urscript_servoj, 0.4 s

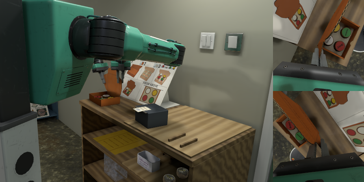R joints 80 20 -83 87 -104 86 34, 645 -23 945, 13 8 -99, 53 -85 0, 14. L joints 65 19 -51 57 -103 94 -76, 743 138 906, -10 -40 -91, -97 26 0, 2. Torso joints 638. Base. Camera -553 -598 1216, 90 35 -24, 37 -93 3
servoj([1.4034, 0.3531, -1.4513, 1.5265, -1.8222, 1.5004, 0.6021]) # right
rq_move(222) # right
servoj([1.1383, 0.3367, -0.8937, 0.9903, -1.7919, 1.6394, -1.3247]) # left
rq_move(251) # left
set_torso([0.638])
set_base([0.000, 0.000, 0.0000])

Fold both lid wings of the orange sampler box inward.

servoj([1.4042, 0.3228, -1.4586, 1.5361, -1.8762, 1.5371, 0.8958]) # right
rq_move(223) # right
servoj([1.0576, 0.4176, -0.8639, 1.1949, -1.8468, 1.5287, -0.9799]) # left
rq_move(244) # left
set_base([0.000, 0.000, -0.0004])
